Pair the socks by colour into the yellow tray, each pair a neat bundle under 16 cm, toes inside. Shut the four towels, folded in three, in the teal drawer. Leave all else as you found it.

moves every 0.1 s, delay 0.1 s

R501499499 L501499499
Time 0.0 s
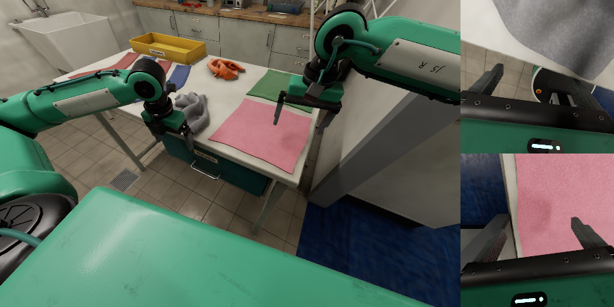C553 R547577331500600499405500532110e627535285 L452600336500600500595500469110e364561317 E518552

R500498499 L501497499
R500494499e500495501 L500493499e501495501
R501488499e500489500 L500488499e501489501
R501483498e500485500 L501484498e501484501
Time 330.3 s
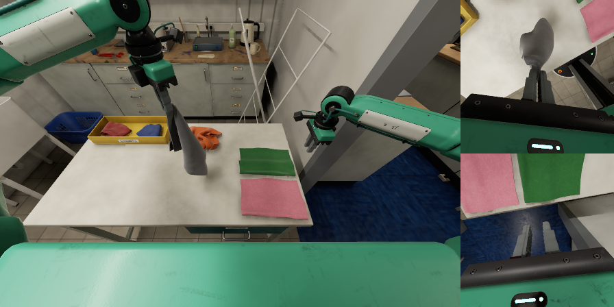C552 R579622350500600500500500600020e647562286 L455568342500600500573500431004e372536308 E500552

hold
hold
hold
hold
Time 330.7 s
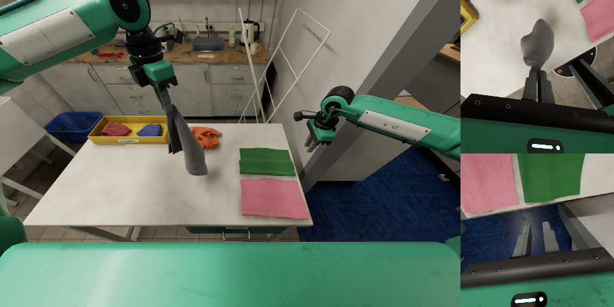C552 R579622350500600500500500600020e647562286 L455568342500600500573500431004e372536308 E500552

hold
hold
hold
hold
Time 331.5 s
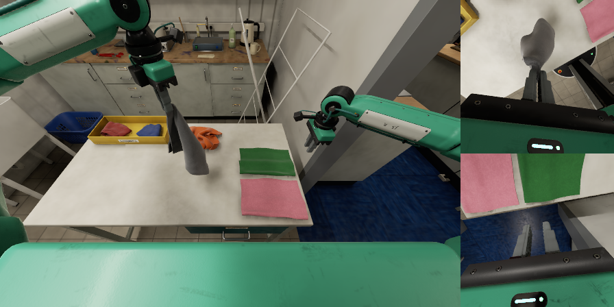C552 R579622350500600500500500600020e647562286 L455568342500600500573500431004e372536308 E500552

hold
hold
hold
hold
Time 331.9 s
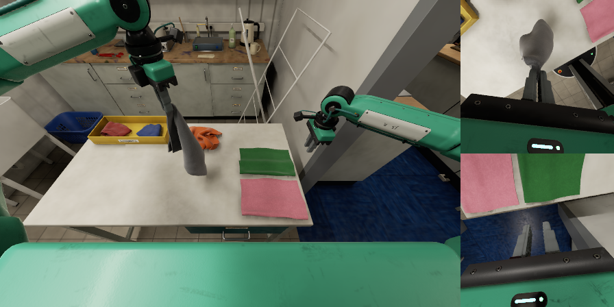C552 R579622350500600500500500600020e647562286 L455568342500600500573500431004e372536308 E500552

hold
hold
hold
hold
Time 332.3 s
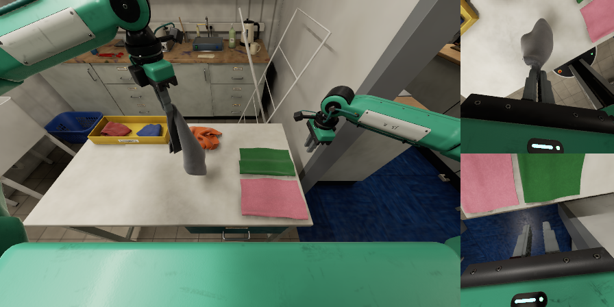C552 R579622350500600500500500600020e647562286 L455568342500600500573500431004e372536308 E500552

hold
hold
hold
hold
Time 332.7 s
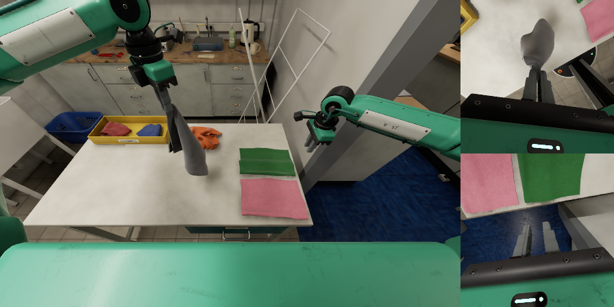C552 R579622350500600500500500600020e647562286 L455568342500600500573500431004e372536308 E500552

hold
hold
hold
hold
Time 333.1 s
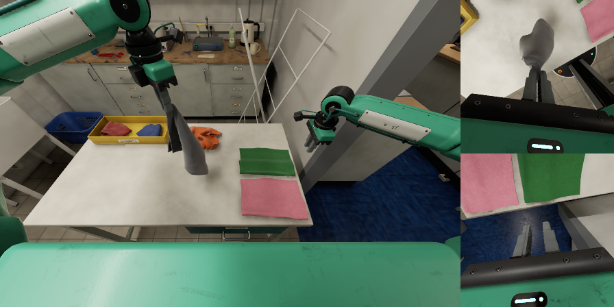C552 R579622350500600500500500600020e647562286 L455568342500600500573500431004e372536308 E500552

hold
hold
hold
hold
R496499499499500502500 L500499499500504500500e501496500
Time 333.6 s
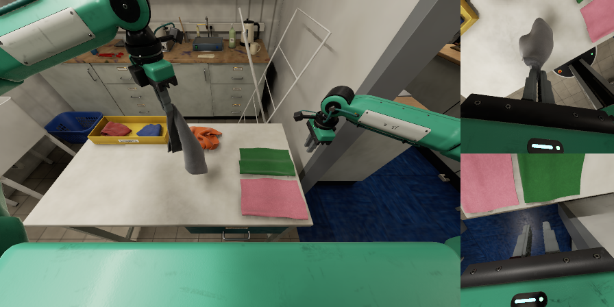C552 R579622350500600500500500600020e647562286 L455568342500600500573500431004e372536308 E500552

R491499500499499504500 L500499499500509500500e501493499
R487498500499498506500 L500499499501513500500e501494499
R484498500499498508500 L501500499501516500500
R482498501499497509500 L501500499500518500500
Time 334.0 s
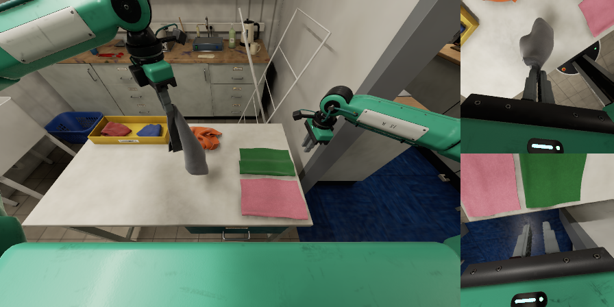C552 R575622350493600498498501600020e646563287 L455568342500600501561500421004e372534307 E500552

R482498501498497509500 L501500499500518500500e503502503
R482498500498497508500 L501499499500518500500
R482498500499497508500 L501499498500518500500
R482497500499497509500 L501499498500518500500
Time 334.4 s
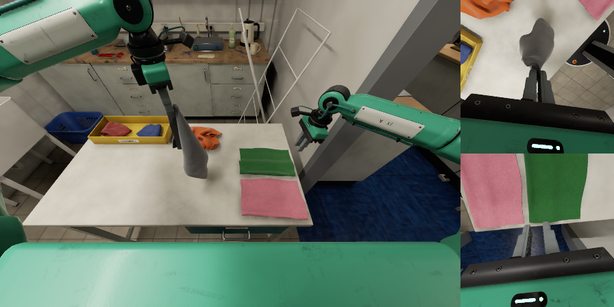C552 R567622351480598495493503600020e645565289 L456568342500600500537500407004e373535308 E500552

R482497500498497509500 L501499499500518500500
R482498500498497509500 L501499499500517500500
R482498500499498509500 L500499499500517500500e502499501
R483498500499497509500 L501499499500518500500e501493499
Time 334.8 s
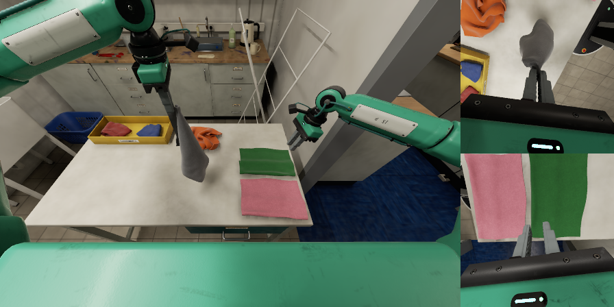C552 R559621351467594492488504599020e643567290 L456568342500600500511500401004e373536309 E500552

R483497500498497509500 L501499499500518500500e501490498
R482497500498497509500 L501499499500518500500
R482497500499497509500 L501500499500518500500
R482498500498497509500 L501499499500517500500
